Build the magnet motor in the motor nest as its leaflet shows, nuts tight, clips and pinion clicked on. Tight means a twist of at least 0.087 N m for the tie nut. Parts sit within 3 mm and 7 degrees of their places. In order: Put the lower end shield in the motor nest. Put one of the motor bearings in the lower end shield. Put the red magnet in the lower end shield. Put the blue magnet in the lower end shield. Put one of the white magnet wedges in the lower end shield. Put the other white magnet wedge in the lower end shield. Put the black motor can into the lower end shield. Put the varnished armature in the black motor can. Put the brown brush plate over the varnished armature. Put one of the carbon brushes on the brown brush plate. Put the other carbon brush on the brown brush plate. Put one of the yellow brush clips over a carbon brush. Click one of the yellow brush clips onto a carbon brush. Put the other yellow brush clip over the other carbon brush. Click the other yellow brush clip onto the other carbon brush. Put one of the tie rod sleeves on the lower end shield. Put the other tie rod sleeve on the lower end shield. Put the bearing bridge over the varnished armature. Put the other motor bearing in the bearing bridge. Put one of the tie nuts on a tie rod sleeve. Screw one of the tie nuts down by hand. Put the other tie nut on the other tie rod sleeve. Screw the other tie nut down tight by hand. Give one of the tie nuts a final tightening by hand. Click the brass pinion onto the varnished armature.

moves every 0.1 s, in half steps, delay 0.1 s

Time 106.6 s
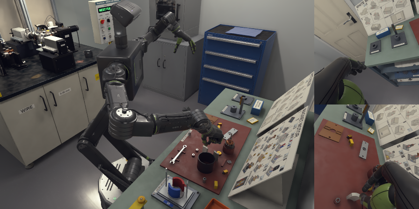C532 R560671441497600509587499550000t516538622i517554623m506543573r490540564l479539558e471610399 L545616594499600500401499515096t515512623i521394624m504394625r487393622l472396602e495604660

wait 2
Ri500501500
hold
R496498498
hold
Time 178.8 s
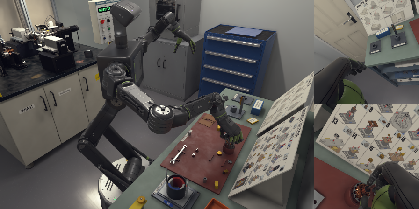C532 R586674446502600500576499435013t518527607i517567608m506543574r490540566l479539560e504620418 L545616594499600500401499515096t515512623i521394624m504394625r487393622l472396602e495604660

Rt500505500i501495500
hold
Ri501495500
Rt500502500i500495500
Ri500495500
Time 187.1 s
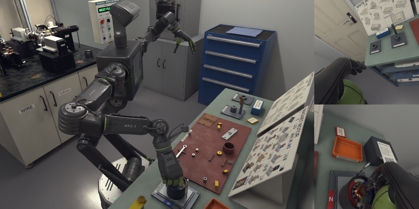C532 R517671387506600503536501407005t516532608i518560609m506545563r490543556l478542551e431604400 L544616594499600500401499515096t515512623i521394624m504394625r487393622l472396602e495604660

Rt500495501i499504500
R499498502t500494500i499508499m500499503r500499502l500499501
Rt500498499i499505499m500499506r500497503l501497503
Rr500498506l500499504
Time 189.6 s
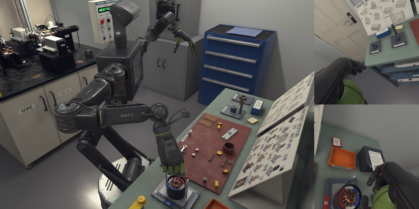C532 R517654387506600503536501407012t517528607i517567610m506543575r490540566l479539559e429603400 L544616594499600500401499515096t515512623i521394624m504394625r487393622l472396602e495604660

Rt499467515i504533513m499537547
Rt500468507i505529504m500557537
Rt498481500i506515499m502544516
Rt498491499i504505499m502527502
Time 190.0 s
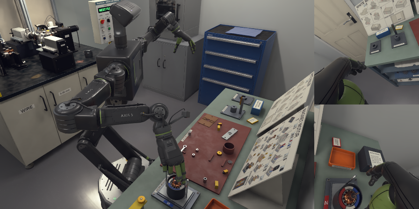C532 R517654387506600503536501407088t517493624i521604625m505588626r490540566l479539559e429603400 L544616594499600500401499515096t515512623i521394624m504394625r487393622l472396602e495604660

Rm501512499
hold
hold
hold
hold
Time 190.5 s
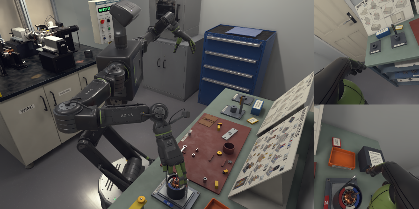C532 R517654387506600503536501407096t515488623i524604625m506607625r490540566l479539559e429603400 L544616594499600500401499515096t515512623i521394624m504394625r487393622l472396602e495604660

R504474510500498500500t500513502i500493501m500492501
R512452524499496502500t500518501i500488500m500487500
R526458552499494502500t500516501i500490500m500488500
R537478578500492500500t500505500i500495498m500489500
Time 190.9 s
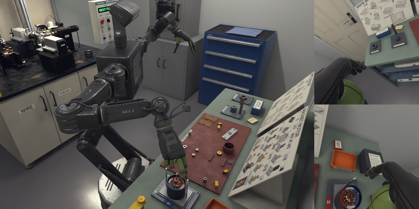C532 R519648390506600503538501408078t515502624i524594627m506597625r490540566l479539559e430604400 L544616594499600500401499515096t515512623i521394624m504394625r487393622l472396602e495604660

R544498592500490500500t500504500i500499499m500495500
R545512595500488500500i500496500m500495500
R546516593500488500500t500502500i500499500m500499500
R544516592500490500500t500508500i500496500m500496500r500500499l500500499
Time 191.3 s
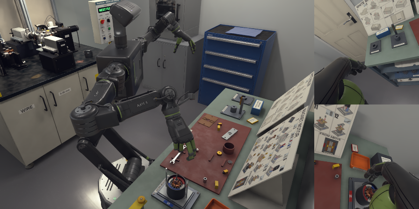C532 R528649410505600503545501411067t515507624i524590625m506589625r490540566l479539559e443605397 L544616594499600500401499515096t515512623i521394624m504394625r487393622l472396602e495604660

R541518593500490500500t499500500i500497500r500500501l500500501
R541518593500488500500t500506500i500496500m500496500r500500499l500500499e596510508
R543516594500488500500t500497500i500498500m500499500r500500501l500500501e602510516
R544514592500490500500e605510524
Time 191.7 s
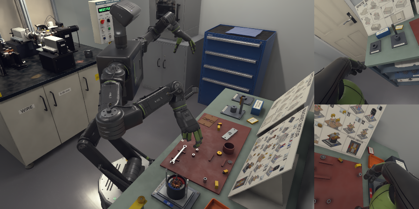C532 R537653430504600503552501415059t515511624i524586625m506585625r490540566l479539559e463608398 L544616594499600500401499515096t515512623i521394624m504394625r487393622l472396602e495604660

R541518593502490501500m500501500
R541516593500488500500
R541516593500488500500
R542516591500490500500
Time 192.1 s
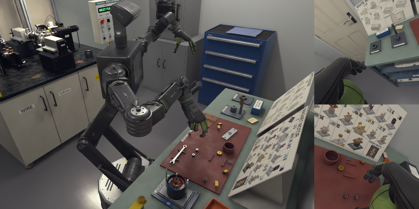C532 R547657450504600504559501419062t515508624i524585625m506586625r490540566l479539560e485611404 L545616594499600500401499515096t515512623i521394624m504394625r487393622l472396602e495604660

R542518591500490500500e588506559
R541518593500490500500e583490561
R540514590500488500500e576486567
R540514590500488500500e569484568
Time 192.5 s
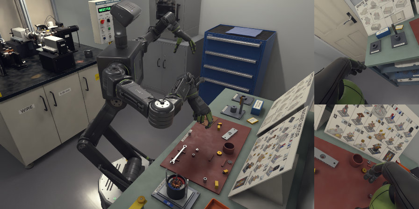C532 R556661470503600504565501424062t515508624i524585625m506586625r490540566l479539560e504613417 L545616594499600500401499515096t515512623i521394624m504394625r487393622l472396602e495604660

R540516590501490498500e563490572
R542516591501490498500e557502576
R542518591503488499500e550506577
R539520588500488500500
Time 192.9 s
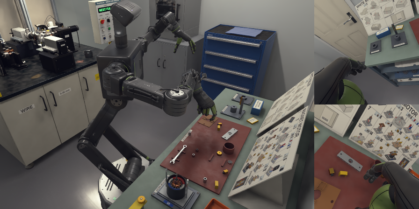C532 R566665490502600504571501429062t515508624i524585625m506586625r490540566l479539560e518611433 L545616594499600500401499515096t515512623i521394624m504394625r487393622l472396602e495604660

R536530580500490500500
R531542567501492498500
R521552543
R509548521501498498500
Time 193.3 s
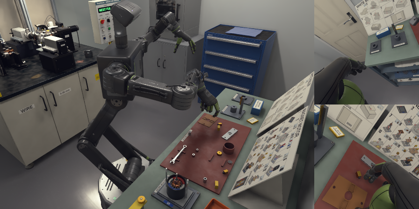C532 R573673507501600504575501434062t515508624i524585625m506586625r490540566l479539560e526615449 L545616594499600500401499515096t515512623i521394624m504394625r487393622l472396602e495604660

R500530506
hold
hold
R499498497
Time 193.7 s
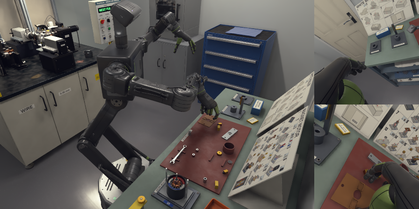C532 R574678509502600504576501435062t515508624i524585625m506586625r490540566l479539560e527619452 L545616594499600500401499515096t515512623i521394624m504394625r487393622l472396602e495604660

R499502497
R500516496
R500530494503500499500e498508499
R498530495e498508499
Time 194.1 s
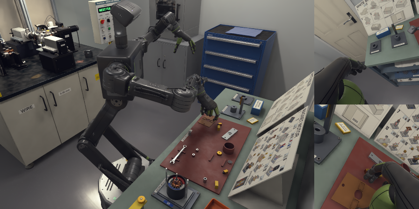C532 R574681508502600504576502435062t515508624i524585625m506586625r490540566l479539560e526620452 L545616594499600500401499515096t515512623i521394624m504394625r487393622l472396602e495604660

R497520497e497512501
R496510498
hold
R498502499
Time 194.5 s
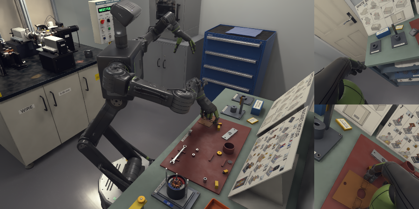C532 R575685508502600505576502434063t515508624i524586625m506586625r490540566l479539560e526622452 L544616594499600500401499515096t515512623i521394624m504394625r487393622l472396602e495604660

hold
Rt500503500i500499500m500499500l500500499
Rt500507500i500497500m500497500r500500498
Rt500509500i500496500m500496500r500500497l501500497
R496496498i500496500r500500497
R496490498t500508500i500496500m500496500r500500497l501500497
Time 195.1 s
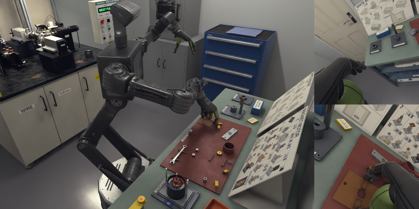C532 R575684508502600505575502434060t515510624i524584625m506585625r490540564l479539558e526622452 L544616594499600500401499515096t515512623i521394624m504394625r487393622l472396602e495604660

R498484499t500507500i500496500m500495499r500500497
R498480499t500506499i500496500m500495499r500500497l500500498
R498484499t500507499i500496500r500500497l500501498
Rt501509499i500495500m500493499r500500497l500501498
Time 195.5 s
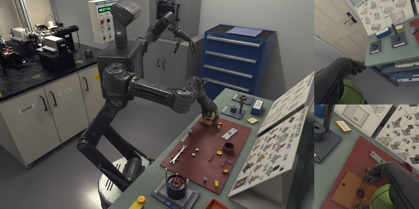C532 R575682508502600505576502435047t515517624i524579625m506581625r490540561l479539555e526621452 L545616594499600500401499515096t515512623i521394624m504394625r487393622l472396602e495604660

Rt500507500i500495500m500494500r500501497l501501498
Rt500501501i500496500m500497501r500500507l500499505
Rt499501501i500495500m500497501l500499506
Ri500495500m500496500
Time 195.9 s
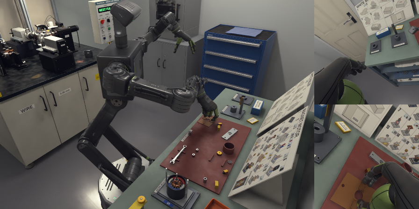C532 R575681508502600505576502435036t515524624i524574625m506575625r491540562l479539556e526621452 L545616594499600500401499515096t515512623i521394624m504394625r487393622l472396602e495604660

Rt500501500m500495500
Rt500502500i500499500m500499500
R498488499t500499500i500503500m500502500
R498474499t500492500i500509500m500508500
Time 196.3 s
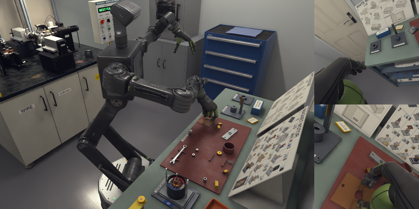C532 R575681508502600505576502435031t515525624i524570625m506571625r490540566l479539559e526621452 L545616594499600500401499515096t515512623i521394624m504394625r487393622l472396602e495604660

R499474497t500485500i500514500m500512500
R499486497t500485500i500513500m500512500
hold
Ri500503500
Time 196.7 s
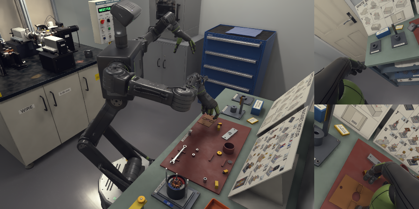C532 R575678508502600505576502435059t515510625i524584625m506584625r490540566l479539559e526619451 L545616594499600500401499515096t515512623i521394624m504394625r487393622l472396602e495604660

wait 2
R496498498
R494498498
R495498496
hold
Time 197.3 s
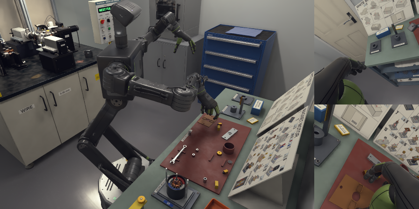C532 R574678508502600505576502435063t515508625i524586625m506586625r490540566l479539559e526619451 L545616594499600500401499515096t515512623i521394624m504394625r487393622l472396602e495604660

hold
hold
R496496500
R495496502
hold
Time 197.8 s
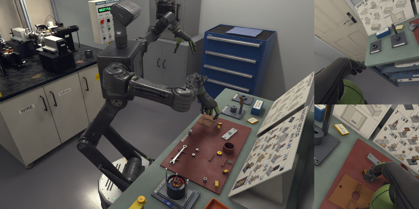C532 R574677508502600505576502435063t515508625i524586625m506586625r490540566l479539559e526619451 L545616594499600500401499515096t515512623i521394624m504394625r487393622l472396602e495604660

R498498499500502500500
R498498499
hold
R498502499
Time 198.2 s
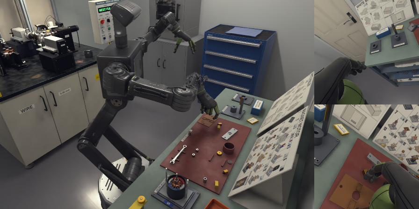C532 R574677508502600505575502434063t515508625i524586625m506586625r490540566l479539559e526619452 L545616594499600500401499515096t515512623i521394624m504394625r487393622l472396602e495604660

R498518499
R496534498
R496534498
R498524499
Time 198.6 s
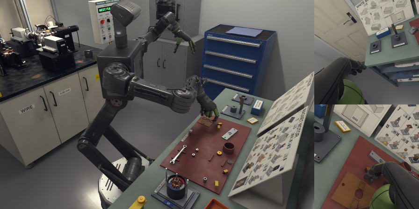C532 R574682508502600505575502434063t515508625i524586625m506586625r490540566l479539559e526621452 L545616594499600500401499515096t515512623i521394624m504394625r487393622l472396602e495604660

R498510499
hold
R496502498
hold
Rt500502500i500499500m500499500
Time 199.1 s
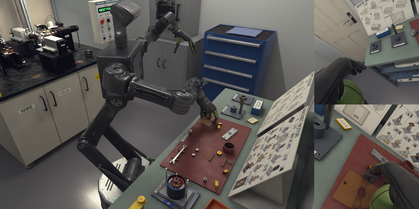C532 R574685508502600505575501434064t515507624i524586625m506586625r490540566l479539559e526623453 L545616594499600500401499515096t515512623i521394624m504394625r487393622l472396602e495604660

Rt500507500i500497500m500497500r500500498l500500499
Rt501508500i500496500m500496500r500500497l500500497
R498496499t501508500i500496500
R498490499i500496500m500496500r500500497l501500497
R498484499t500508500i500495500m500496500r500500497l501501498
R497480497t500508499i500495500m500495499l501501498e504480500
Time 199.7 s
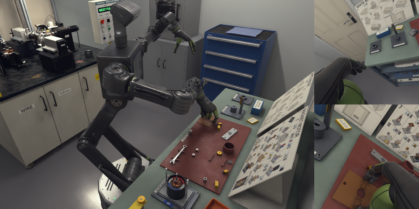C532 R574684508502600505575502434054t516514625i524582625m506583625r490540563l479539556e526623453 L545616594499600500401499515096t515512623i521394624m504394625r487393622l472396602e495604660

R497482497t500509499i500495500m500494499r500500497l500501498e504484502
Rt500508499l500500498
R498498499500500500500t500507499i499495500m500494500r500500497l500500498
Rt500506499i499495499m500494500r499501498l500501498
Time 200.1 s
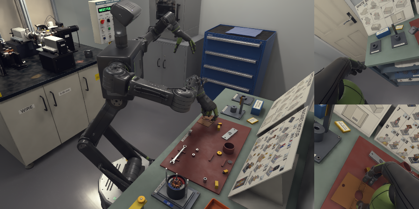C532 R574681508502600505575502434041t516522624i524577625m506578624r491540560l479540554e526620452 L545616594499600500401499515096t515512623i521394624m504394625r487393622l472396602e495604660

R498498499t499501501i500495500m500497501r499500507l500499507
Ri501496500m500497501l500499507
Rt500496501i501502501m500501501
Rt500504500i500499500m500497500r500501501l500500501
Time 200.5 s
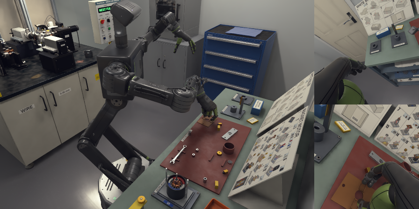C532 R574681508502600505575502434032t515525624i524571625m506573625r490540564l479539558e526621452 L545616594499600500401499515096t515512623i521394624m504394625r487393622l472396602e495604660

R498494499t500490500i500508500m500507500r500500501l500500501
R498482499t500484500i500514500m500513500
R498472499i500513500
R497480497
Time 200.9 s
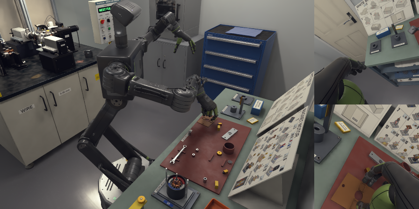C532 R574680509502600505575502434047t515517625i524579626m506579626r490540566l478539560e526620452 L545616594499600500401499515096t515512623i521394624m504394625r487393622l472396602e495604660

hold
hold
hold
R496498498500502500500
R494498500500504500500
